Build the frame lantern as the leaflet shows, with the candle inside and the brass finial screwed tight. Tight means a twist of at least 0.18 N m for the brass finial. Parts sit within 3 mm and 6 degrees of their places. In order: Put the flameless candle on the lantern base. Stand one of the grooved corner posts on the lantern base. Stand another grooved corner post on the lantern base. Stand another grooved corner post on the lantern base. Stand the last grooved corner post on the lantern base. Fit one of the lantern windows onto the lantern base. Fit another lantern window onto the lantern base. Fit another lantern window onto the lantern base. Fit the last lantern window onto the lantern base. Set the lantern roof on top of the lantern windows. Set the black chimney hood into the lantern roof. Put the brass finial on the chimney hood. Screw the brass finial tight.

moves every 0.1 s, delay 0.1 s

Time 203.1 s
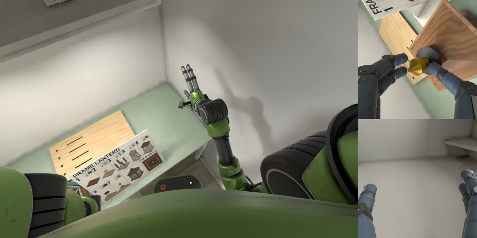C563 R505628364460507592497400507126t500425646i512574647m488574647e557648246 L343679237515577562482564426032t500526645i512477647m488476646e419646235 E492564

L508499502500425500500
L507499502500425500500
L507499503501424500500
L506499504501424500500
L505499505501425500500
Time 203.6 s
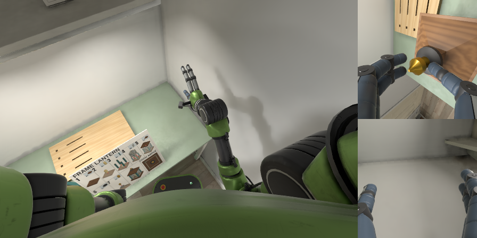C563 R505628364460508592497400507126t500425646i512574647m488574647e557648245 L344679238454577545554564445033t500526645i512475647m488476646e441649240 E492564

L504499506500426500500
L502500506500427500500
L500500506500426500500
L499500506501426500500
L497500505501425500500
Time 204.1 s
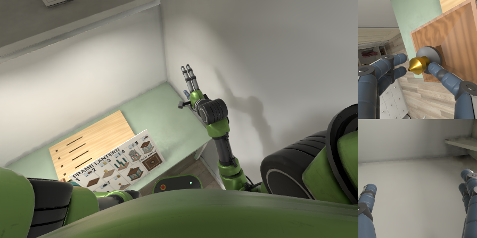C563 R504628364460507592497400507126t500425646i512574647m488574647e556648245 L344679239437577485575564516033t500526645i512475647m488476646e448649240 E492564

L497500505501425500500
L496500504500424500500
L495499503500424500500
L494499502500424500500
L494498500500425500500
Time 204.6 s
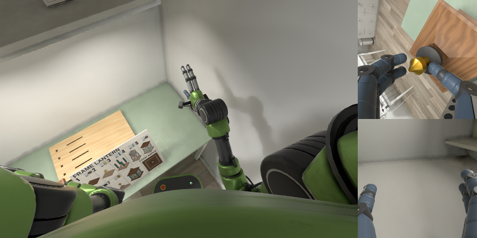C563 R505628364460508591497400507126t500425646i512574647m488574647e557648245 L343679239480576439525564572033t500526645i512475647m488476646e432649243 E492564

L494499499500425501500
L494499497500426501500
L495500497500435501500
L497500496500447501500
L499500497500465500500
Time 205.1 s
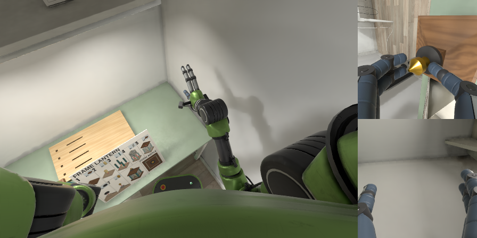C563 R505628364460508591497400507126t500425646i512574647m488574647e557648245 L342679239541576450452565560033t500526645i512475647m488476646e412644245 E492564

hold
L501499499
hold
hold
hold
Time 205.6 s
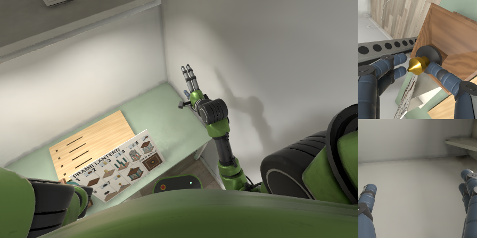C563 R505628364460508591497400507126t500425646i512574647m488574647e557648245 L342680239554576464437565542033t500525645i512475647m488476646e407643244 E492564

Lt500496500i500505500m500505500
hold
Lt500496500i500505500
Lt500496500i500505500m500505500
Lt500496500i500505500
Lt500501500i500505500m500505500
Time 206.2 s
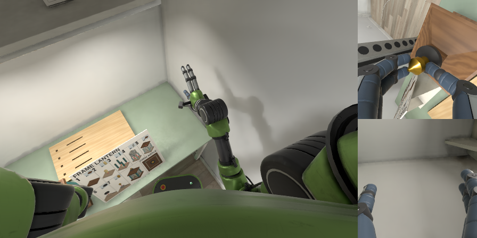C563 R505628364460508591497400507126t500425646i512574647m488574647e557648245 L342680239554576464437565542022t500520645i512482647m488482646e407643244 E492564

Lt500497499i500503499m500502499
Lt500488496i500509497m500508497
Lt500479491i500515494m500514494
Lt500477489i500517492m500516493
L502499500501505501500t500478490i500518493m500517494
L503499501501516501500m500517494
L504499502501532501500
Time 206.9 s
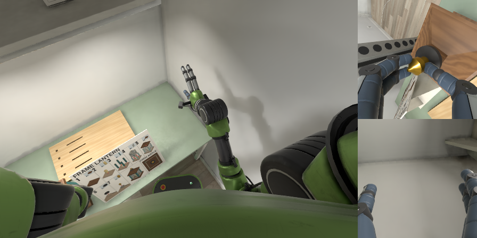C563 R505628364460508591497400507126t500425646i512574647m488574647e557648245 L342680239554576464437565543017t500518644i512484646m488484646e408643244 E492564

L506499503500549501500
L507499503500562500500
L508499502500570500500
L509499501501573500500
L509499499501574500500
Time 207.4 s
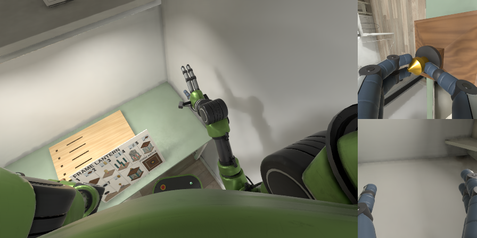C563 R505628364460508592497400507126t500425646i512574647m488574647e557648245 L343680240522576439475565572017t500518644i512484646m488484646e418646245 E492564

L509499498501574500500
L508499496501574500500
L507499495500574500500
L507499494500574499500
L506499494500574499500
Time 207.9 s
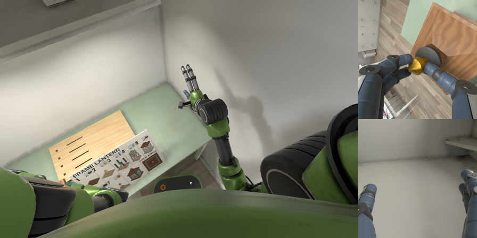C563 R505628364460508592497400507126t500425646i512574647m488574647e557648245 L344680239460576450547564560017t500518644i512484646m488484646e440649241 E492564

L504500493500574499500
L503500493500574500500
L501500493500575500500
L500499493500575500500
L498499493500575500500
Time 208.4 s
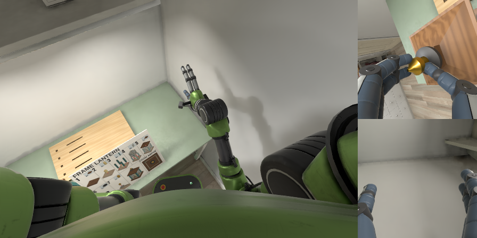C563 R504628364460507591497400507126t500425646i512574647m488574647e556648245 L344680238436576507576565493017t500518644i512484646m488484646e449649241 E492564

L497499493499574500500
L496500494499574500500
L495499495499574500500
L494499496499574500500
L494499497499574500500
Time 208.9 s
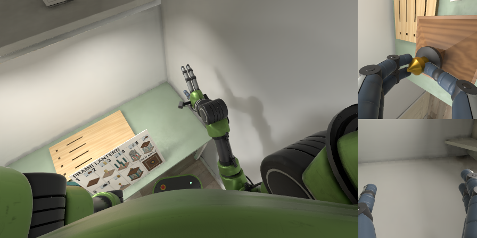C563 R505628364460507591497400507126t500425646i512574647m488574647e557648245 L344680237471576558534565432017t500518644i512484646m488484646e434649239 E492564

L494499499499575500500
L494499501499575500500
L495499503499575500500
L495499503500569501500
L497499503500559501500
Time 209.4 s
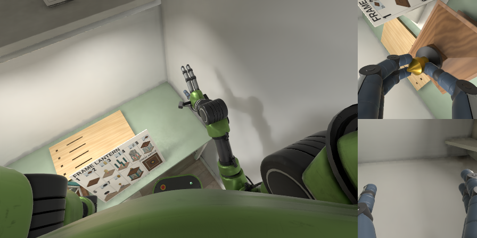C563 R505628364460507591497400507126t500425646i512574647m488574647e557648246 L343680237535576555460565435017t500518644i512484646m488484646e413644235 E492564

L498499503500543501500
L499499502500526501500
hold
L501499499
hold
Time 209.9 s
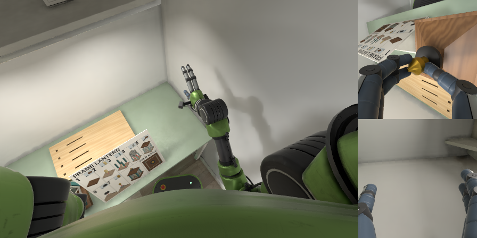C563 R505628364460508591497400507126t500425646i512574647m488574647e557648245 L342680238559576527431565468017t500518644i512484646m488484646e406642237 E492564

hold
hold
L501498499500499501500t500488496i500510497m500510497
L501498499500497501500t500499500i500501500m500501500
L502498498500491501500t500501500i500499500m500499500
L502498498500483500500t500502500i500497500m500497500
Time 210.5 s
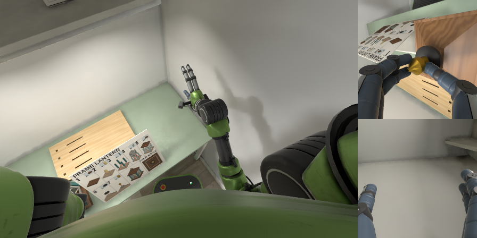C563 R505628364460508591497400507126t500425646i512574647m488574647e557648245 L342680238559576528431565468019t500519645i512483647m488483646e406642237 E492564

L504498496500465500500t500503500i500496500m500497500
L505498495500447500500t500504500i500494500m500495500
L508499494499434500500t500505500m500495500
L508499495499428500500t500503500
L509499496500426500500t500501500
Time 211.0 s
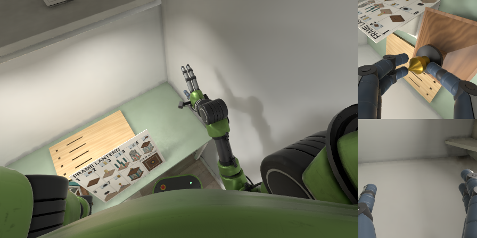C563 R505628364460508591497400507126t500425646i512574647m488574647e557648245 L343679237538576552454564439030t500525645i512477647m488478646e412644235 E492564

L509499498500425500500m500499500
L509499500500425500500
L508499501500425499500
L507499502500425500500
L507499503500425500500
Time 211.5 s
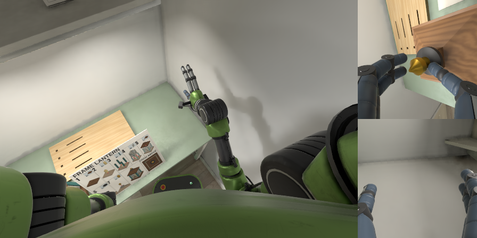C563 R505628364460507592497400507126t500425646i512574647m488574647e557648246 L344679237476577560528564429033t500526645i512476647m488476647e432649238 E492564

L506499505500425500500
L505499505501425500500
L503499505501425500500
L502500505501426500500
L500500506500426500500
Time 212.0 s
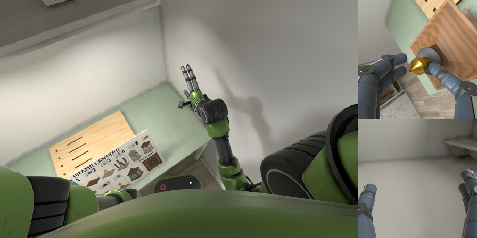C563 R504628364460507592497400507126t500425646i512574647m488574647e556648245 L344679238437577511576564486033t500526645i512476647m488476647e448649241 E492564

L499500506500426500500
L498500506500425500500
L497500505500425500500
L496500504500425500500
L495499503500425500500
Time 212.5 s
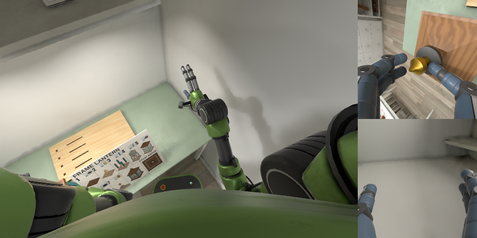C563 R505628364460508591497400507126t500425646i512574647m488574647e557648245 L344679239457577452552564556033t500526645i512476647m488476647e440649241 E492564

L494499501500424500500
L494499500501424501500
L494499498500424501500
L494499497500426501500
L495499497500435500500
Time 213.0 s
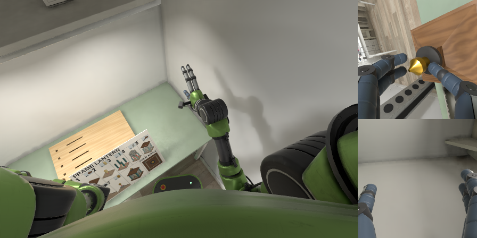C563 R505628364460508591497400507126t500425646i512574647m488574647e557648245 L343679239519576438478564573033t500526645i512476647m488476647e419646245 E492564

L496500496500447500500
L499500497500466501500
L501500498500482501500
hold
hold
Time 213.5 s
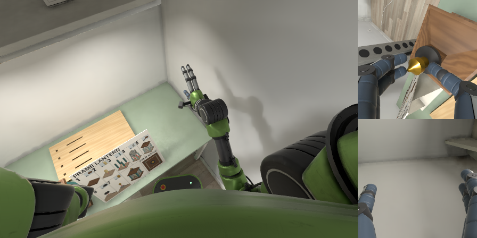C563 R505628364460508591497400507126t500425646i512574647m488574647e557648245 L342680239553576463437565544032t500525645i512476647m488476647e408643244 E492564

L501499499t500501501
hold
Lt500498501i500504500m500503500
Lt500495500i500506500m500505500
Lt500494500
Lt500494500i500506500m500505500
